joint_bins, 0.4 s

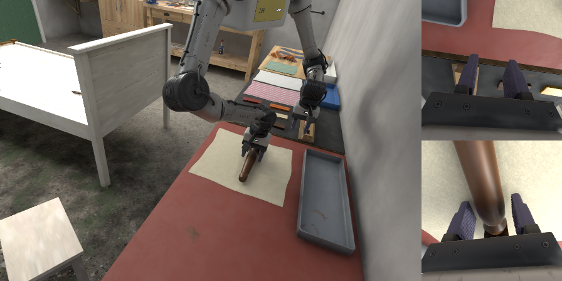R joints 20 44 -80 110 29 -73 142, 251 -187 27, 0 -1 -100, -94 -34 0, 56. L joints 26 20 -71 105 31 -95 2, 327 31 103, 0 0 -100, -94 -35 0, 40. Torso joints 539. Base. Camera 579 -901 602, -50 65 -57, 74 66 11

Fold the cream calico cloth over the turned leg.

151 139 139 134 159 120 112 143 132 107 125 102 125 133 126 108 128 128 128 128
